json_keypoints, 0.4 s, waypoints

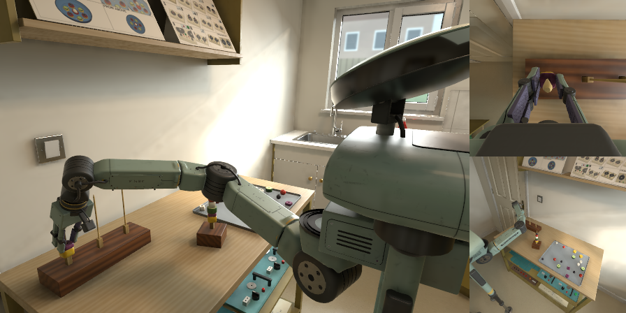R 896 198 128, 45 1 -89, 1 -100 0, 29. Base. Camera 128 550 574, 50 -82 -27, -85 -52 1
{"arm": {"points": [842.1, 197.4, 235.0, 896.1, 222.7, 128.0, 896.6, 173.5, 127.9]}, "base": [0.0, 0.0, 0.000]}

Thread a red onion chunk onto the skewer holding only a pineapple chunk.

{"arm": {"points": [842.3, 197.4, 235.3, 896.1, 228.9, 128.2, 896.7, 167.5, 128.1]}, "base": [-0.2, -0.1, 0.000]}
